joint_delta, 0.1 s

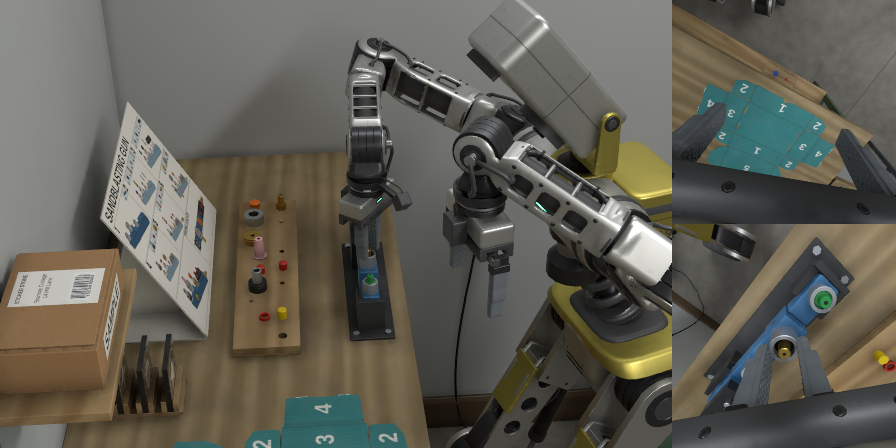R joints 114 52 -103 125 -75 87 -57, 344 -180 124, 0 0 -100, 79 62 0, 26. L joints 147 52 -107 96 128 -115 47, 350 270 355, 0 0 -100, 0 100 0, 110. Torso joints 375. Camera 891 1368 1244, -25 -80 -55, -95 32 -3

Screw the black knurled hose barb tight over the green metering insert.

R510501510494516513495500
